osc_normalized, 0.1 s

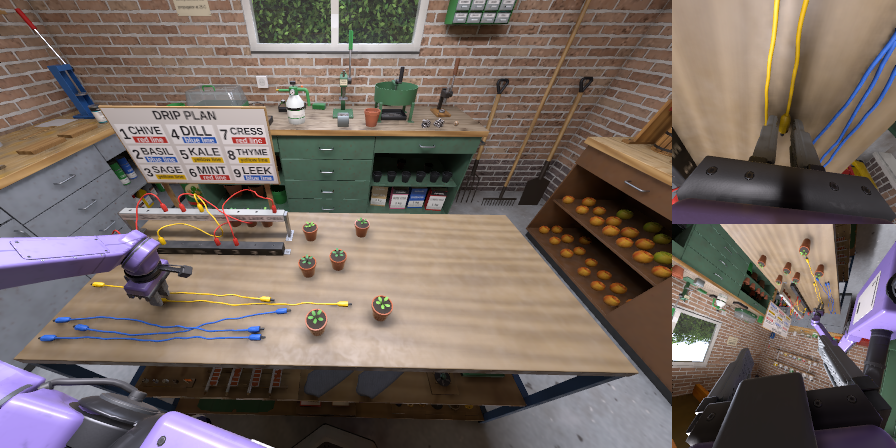R 310 -367 561, 37 78 -51, -89 14 -44, 94. L 323 594 27, -5 24 -97, -97 -23 0, 21. Base. Head 15 42. Camera 131 22 610, 72 19 -67, 26 -97 0

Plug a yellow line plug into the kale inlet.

[0.000, 0.000, 0.000, 0.000, 0.000, 0.000, -1.00, 0.001, -0.003, -0.017, 0.000, 0.000, 0.000, 0.55, 0.000, 0.000, 0.000, 0.000, 0.000]
